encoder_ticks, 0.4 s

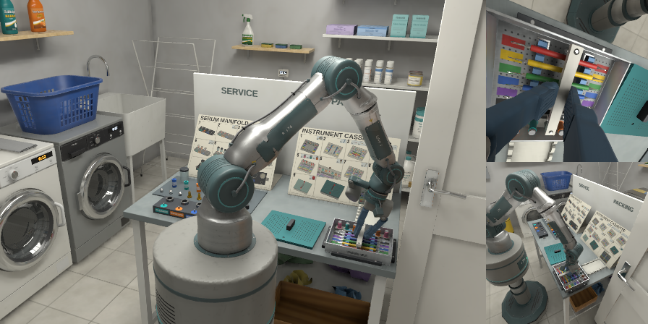R joints 14 45 104 13 43 -57, 523 -84 53, -15 20 -97, -52 82 24, 15. Torso joints 267. Base. Camera -521 -818 786, 56 75 -37, 81 -59 2
2209,2559,3227,2198,2539,1394,15,267,0,0,2048

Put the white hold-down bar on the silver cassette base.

2209,2580,3225,2203,2520,1387,12,267,0,0,2048
